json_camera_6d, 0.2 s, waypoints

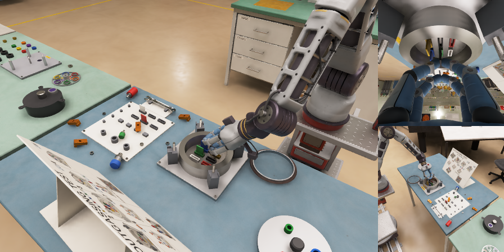R 71 55 825, -55 29 78, -60 51 -62, 0, tips 18 -8 146, 18 7 147, -18 6 146, -18 -5 146. Base. Camera 665, 2 -77 -64
{"arm": {"position": [0.071, 0.055, 0.825], "rotation": [0.575, 0.811, 0.109, -0.602, 0.509, -0.616], "gripper": 0.000, "thumb": [0.018, -0.008, 0.146], "index": [0.018, 0.007, 0.147], "middle": [-0.018, 0.006, 0.146], "ring": [-0.018, -0.005, 0.146]}, "base": [0.000, 0.000, 0.000]}

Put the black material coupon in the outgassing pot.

{"arm": {"position": [0.071, 0.058, 0.828], "rotation": [0.577, 0.810, 0.106, -0.601, 0.509, -0.616], "gripper": 0.000, "thumb": [0.018, 0.001, 0.142], "index": [0.018, -0.006, 0.141], "middle": [-0.018, -0.005, 0.140], "ring": [-0.018, 0.006, 0.140]}, "base": [0.000, 0.000, 0.000]}
